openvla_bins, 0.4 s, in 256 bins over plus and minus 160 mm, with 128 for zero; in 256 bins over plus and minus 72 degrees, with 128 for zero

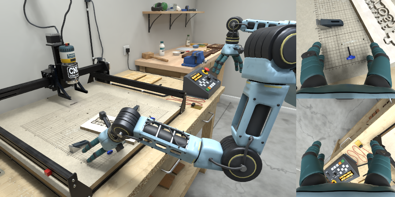R 404 -144 1002, 1 92 40, -98 8 -18, 112, tips 19 -66 131, 19 66 131, -19 66 131, -19 -66 131. L -159 175 714, -45 48 75, 73 -28 62, 112, tips 19 66 131, 19 -66 131, -19 -66 132, -19 66 131. Camera 481, 0 -92 -40

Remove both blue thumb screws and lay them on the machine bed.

128 128 128 128 128 128 255 128 128 128 128 128 128 128 128 128 128 128 128 130 100 115 123 130 124 255 128 128 128 128 128 128 128 128 128 128 128 128
